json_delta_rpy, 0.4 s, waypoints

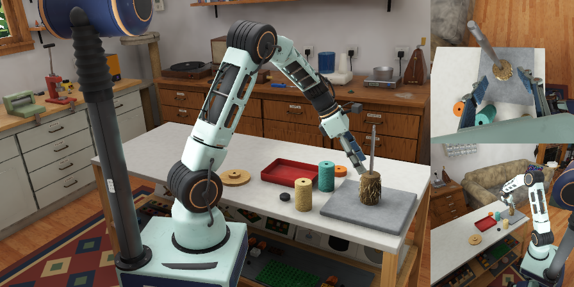R 430 -402 162, -3 -50 -87, -100 5 0, 78. Base. Camera -746 -307 726, 88 28 -38, 26 -96 -9

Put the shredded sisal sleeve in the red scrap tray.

{"arm": {"position": {"x": -0.8, "y": -22.8, "z": -40.6}, "rotation": {"roll": -0.1, "pitch": -0.1, "yaw": -0.1}}, "base": {"forward": -0.1, "left": 0.0, "turn_left": 0.0}}
